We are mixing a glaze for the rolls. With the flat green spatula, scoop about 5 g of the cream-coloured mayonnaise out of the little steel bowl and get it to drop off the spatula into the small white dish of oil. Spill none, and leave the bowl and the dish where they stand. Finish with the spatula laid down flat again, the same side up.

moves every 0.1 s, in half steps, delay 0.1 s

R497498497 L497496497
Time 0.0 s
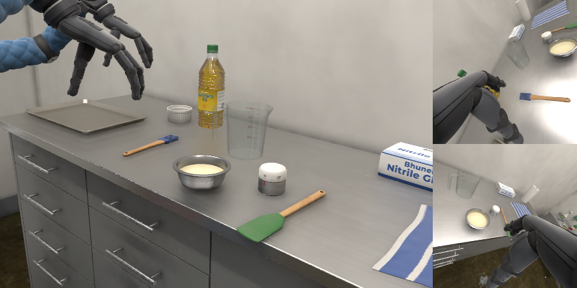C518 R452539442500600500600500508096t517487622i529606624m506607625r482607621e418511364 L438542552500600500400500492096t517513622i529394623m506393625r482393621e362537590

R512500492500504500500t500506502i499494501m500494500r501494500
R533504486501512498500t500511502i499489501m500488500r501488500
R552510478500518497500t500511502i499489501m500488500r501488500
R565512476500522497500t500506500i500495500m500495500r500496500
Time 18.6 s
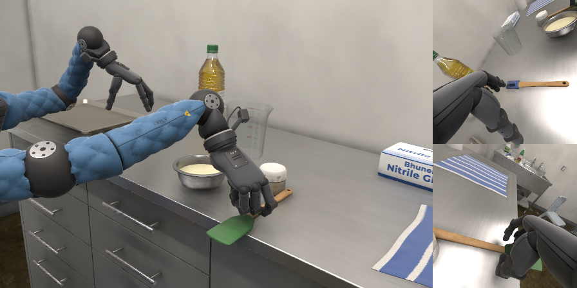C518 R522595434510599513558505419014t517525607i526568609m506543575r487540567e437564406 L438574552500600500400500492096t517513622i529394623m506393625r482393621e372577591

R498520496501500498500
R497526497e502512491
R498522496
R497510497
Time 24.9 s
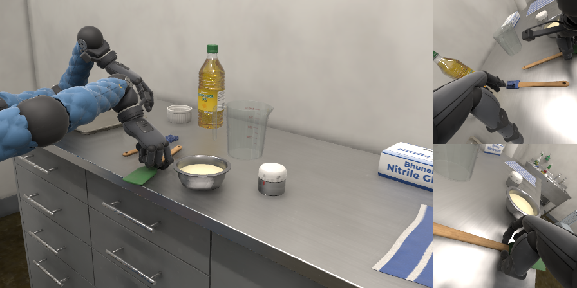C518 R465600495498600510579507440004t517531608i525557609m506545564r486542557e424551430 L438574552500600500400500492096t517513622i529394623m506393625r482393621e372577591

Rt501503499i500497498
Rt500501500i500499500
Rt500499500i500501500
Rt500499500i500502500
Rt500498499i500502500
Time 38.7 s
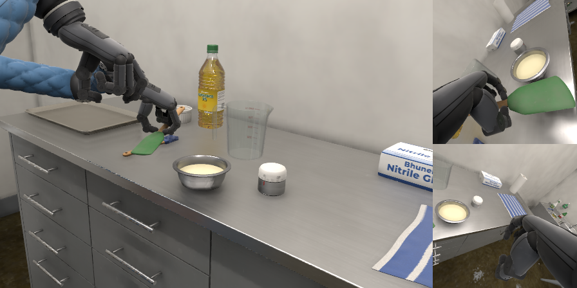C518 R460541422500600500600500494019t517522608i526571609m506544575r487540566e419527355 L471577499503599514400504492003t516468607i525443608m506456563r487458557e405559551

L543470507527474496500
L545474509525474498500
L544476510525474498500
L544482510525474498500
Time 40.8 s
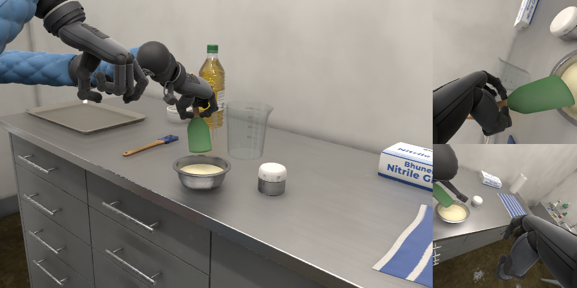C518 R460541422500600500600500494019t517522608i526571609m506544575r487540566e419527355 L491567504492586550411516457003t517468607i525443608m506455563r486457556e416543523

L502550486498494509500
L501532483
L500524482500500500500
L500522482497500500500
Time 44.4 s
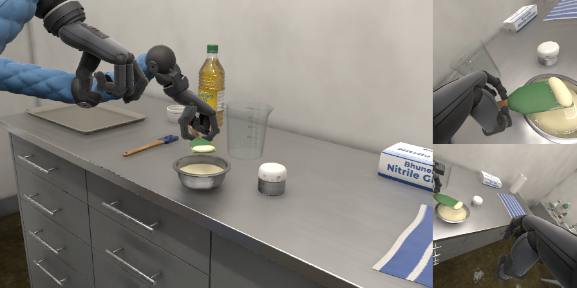C518 R460541422500600500600500494019t517522608i526571609m506544575r487540566e419527355 L493582498496598479412486454003t517468607i525443609m506455563r486457556e410560538

hold
hold
hold
hold
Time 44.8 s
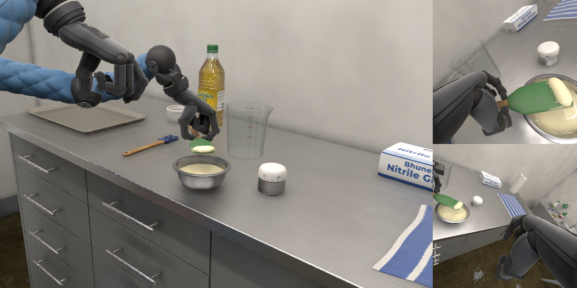C518 R460541422500600500600500494019t517522608i526571609m506544575r487540566e419527355 L493582498496598479412486454003t517468607i525443609m506455563r486457556e410560538

hold
hold
hold
hold
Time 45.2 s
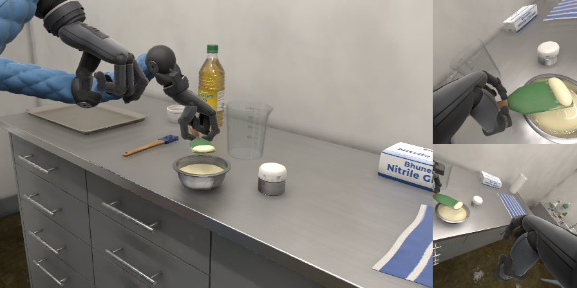C518 R460541422500600500600500494019t517522608i526571609m506544575r487540566e419527355 L493582498496598479412486454003t517468607i525443609m506455563r486457556e410560538

hold
hold
hold
hold
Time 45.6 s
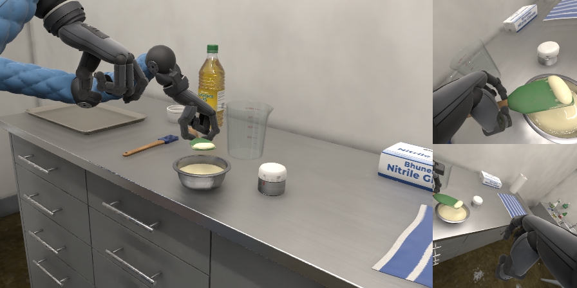C518 R460541422500600500600500494019t517522608i526571609m506544575r487540566e419527355 L493582498496598479412486454003t517468607i525443609m506455563r486457556e410560538

L492496506
L484496516498498499500
L478494526496498499500
L473494535496498499500
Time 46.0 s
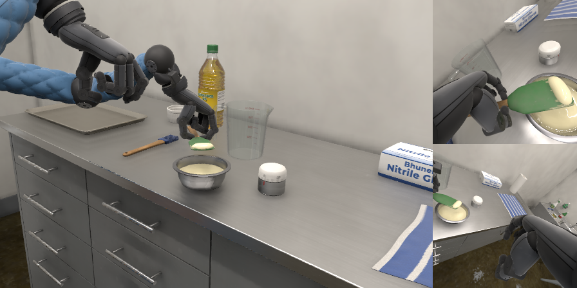C518 R460541422500600500600500494019t517522608i526571609m506544575r487540566e419527355 L491582500497598478412487454003t517468607i525443609m506455563r486457556e409561540

L466494544496496499500e477508546
L458494554496496499500
L455492564496496499500
L454492568497496500500
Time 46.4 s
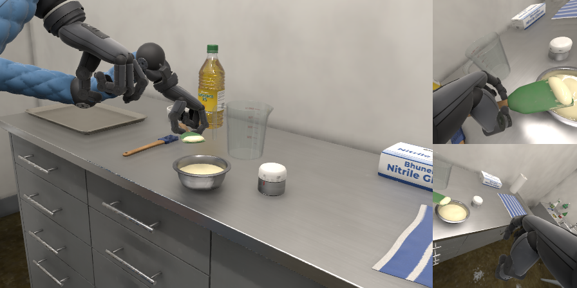C518 R460541422500600500600500494019t517522608i526571609m506544575r487540566e419527355 L484581509498597475414486452003t517468607i525443609m506455563r486457556e404563550

L451492571497496500500
L451494574500496500500
L453496575502496501500
L456496575502494501500
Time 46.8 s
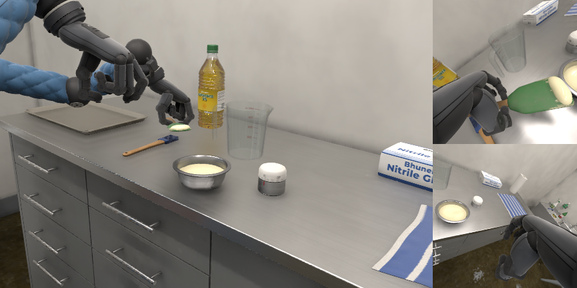C518 R460541422500600500600500494019t517522608i526571609m506544575r487540566e419527355 L474580525500596474415486449003t517468607i525443609m506455563r486457556e393566563

L459494578502494501500e451490550
L462496580502496501500
L465496580502496501500
L467496580502496501500
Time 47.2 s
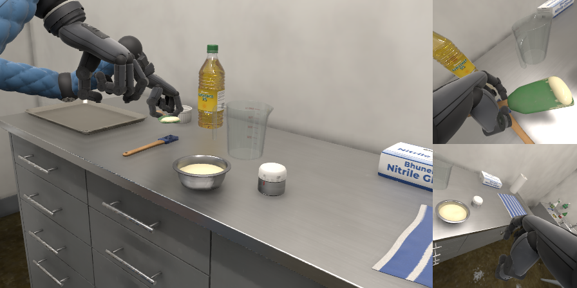C518 R460541422500600500600500494019t517522608i526571609m506544575r487540566e419527355 L465580543501597475417486446003t517468607i525443609m506455563r486457556e381565575

L471498582502494501500
L475498583502494501500
L479496584503496500500
L481498586503496500500
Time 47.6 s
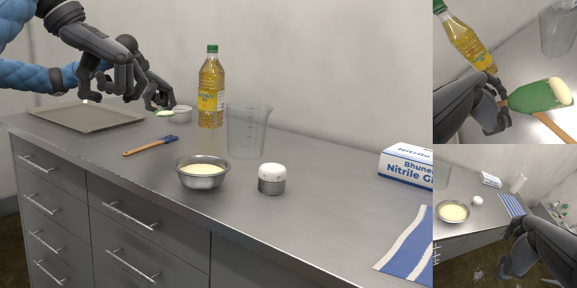C518 R460541422500600500600500494019t517522608i526571609m506544575r487540566e419527355 L459580561501597476419486442003t517468607i525443609m506455563r486457556e370562583

L485498587502494501500
L489498585502494501500
L494498586503496500500
L496498586503496500500
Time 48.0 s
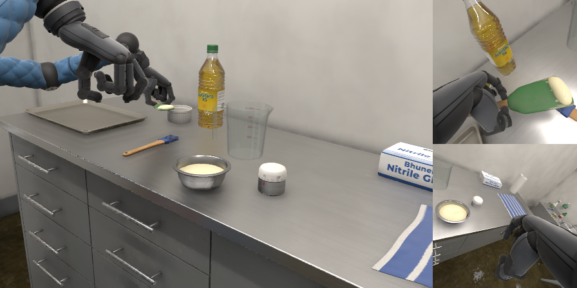C518 R460540422500600500600500494019t517522608i526571609m506544575r487540566e419527355 L456581581501597477422486439003t517468607i525443609m506455563r486457556e363559587

L498500587503494500500t503492496
L499500585503494500500
L503500583503496500500
L506502583503496500500
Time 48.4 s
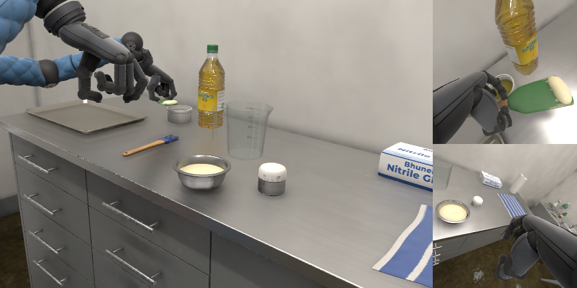C518 R460541422500600500600500494019t517522608i526571609m506544575r487540566e419527355 L456581600501598478424487436003t517468607i525443609m506455563r486457556e362557587

L506504583503494500500
L509502580504496498500
L511500571508500496500
L512500557509504495500
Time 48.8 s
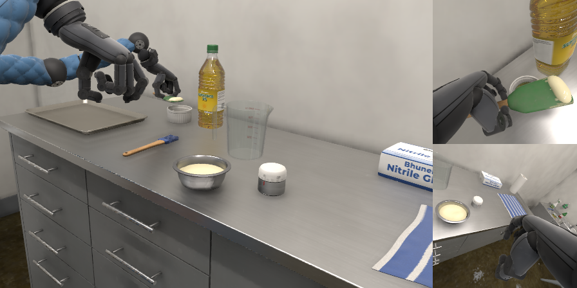C518 R460541422500600500600500494019t517522608i526571609m506544575r487540566e419527355 L458583620502598479426488434003t517468607i525443609m506455563r486457556e369555585

L514496543512508489500
L516490531514514486500
L517486517518518484500
L519484505523522482500
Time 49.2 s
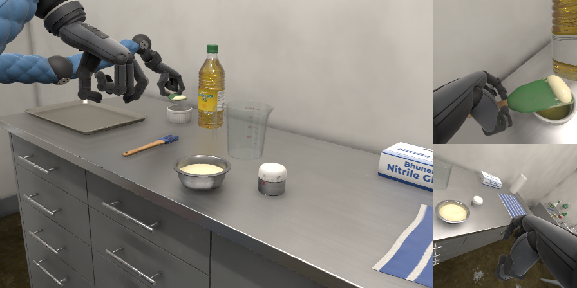C518 R460541422500600500600500494019t517522608i526571609m506544575r487540566e419527355 L461583631507599487421498439003t517468607i525443609m506455563r486457556e373553583

L517482501524522481500e481508507
L517480498524522481500
L514478496525522482500
L514478493525522482500
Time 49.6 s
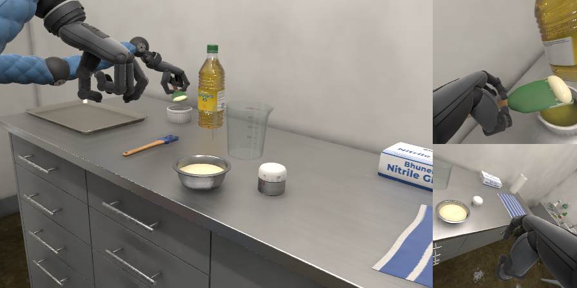C518 R460540422500600500600500494019t517522608i526571609m506544575r487540566e419527355 L466580633520598502413518454003t517468607i525443609m506455563r486457556e369555585

L514476493527522483500
L513474490528522485500
L510474488530520486500
L509472486530518486500
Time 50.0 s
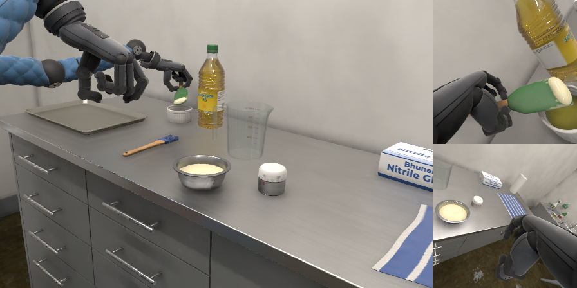C518 R460541422500600500600500494019t517522608i526571609m506544575r487540566e419527355 L470575632533593518410537475003t517468607i525443609m506455563r486457556e365557586

L506472484529518487500
L505474481529518487500
L505474481532516487500
L504474480533516488500
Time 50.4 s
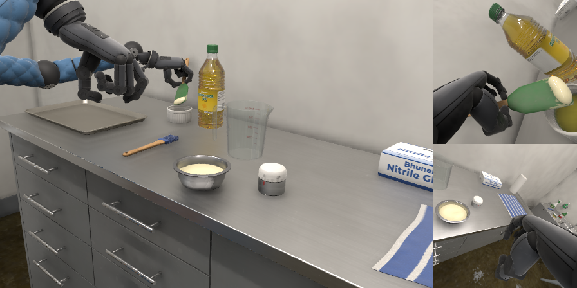C518 R460541422500600500600500494019t517522608i526571609m506544575r487540566e419527355 L473570630545583533413549498003t517468607i525443609m506455563r486457556e360558588

L501474477533514488500
L501474474533514488500
L499478473533512491500
L497480472533510491500
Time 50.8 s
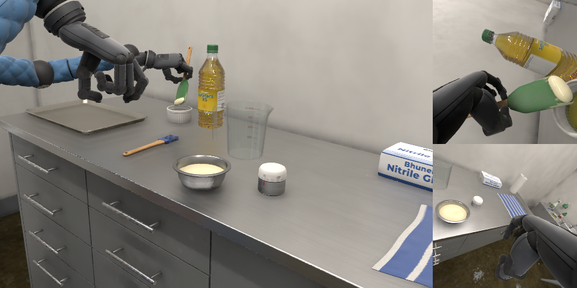C518 R460541422500600500600500494019t517522608i526571609m506544575r487540566e419527355 L475564626556568547418553521003t517468607i525443609m506455563r486457556e355558589

L497480469535510490500
L494482469535510490500
L494484469535510490500
L494486466536508491500
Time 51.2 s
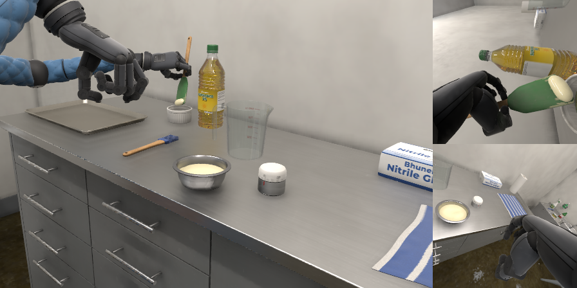C518 R460541422500600500600500494019t517522608i526571609m506544575r487540566e419527355 L475560621564550558424551541003t517468607i525443609m506455563r486457556e350558590

L493488465536506491500
L493492465536504491500
L493494468533504491500
L493494471529502493500
